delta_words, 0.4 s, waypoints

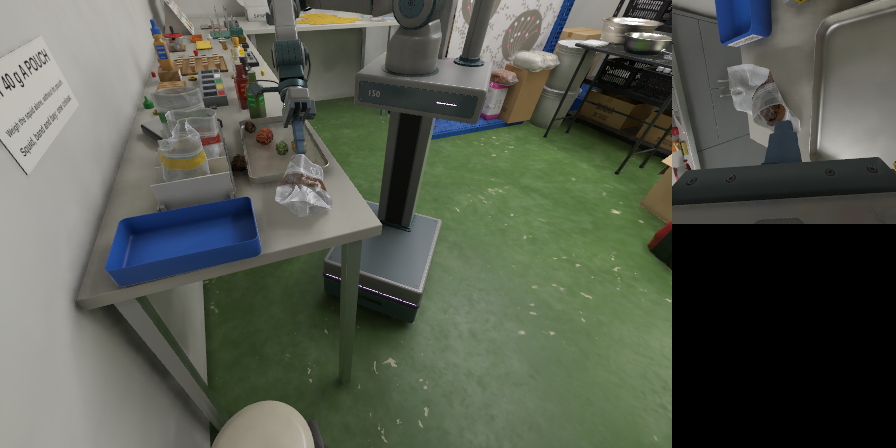R -82 339 647, 13 70 -70, -29 70 65, 0. Base. Camera 1236, 0 66 75, 100 0 0

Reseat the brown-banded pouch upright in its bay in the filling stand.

R right 4 down 29 near 30 tipaway 1 cw 6 tipright 7 open 1 B500500499
